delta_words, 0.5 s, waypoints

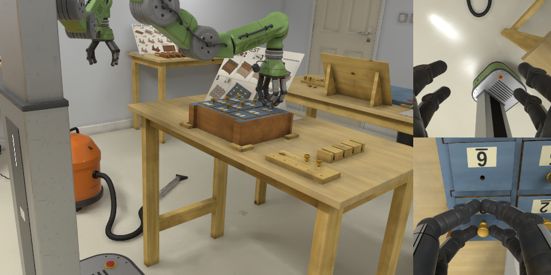R 230 316 1328, 0 100 0, -62 0 79, 0, tips 18 -8 146, 18 5 146, -18 15 146, -18 -13 147. L -441 260 1736, 0 100 0, 98 0 -21, 83, tips 18 49 146, 18 -50 146, -18 -49 147, -18 50 147. Base. Camera 435, 1 32 95, 100 -4 0

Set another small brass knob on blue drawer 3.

R down 9t500501500i500499499m500496499r500503499 L right 0 open 1t500501500i500500500m500499499r500501500
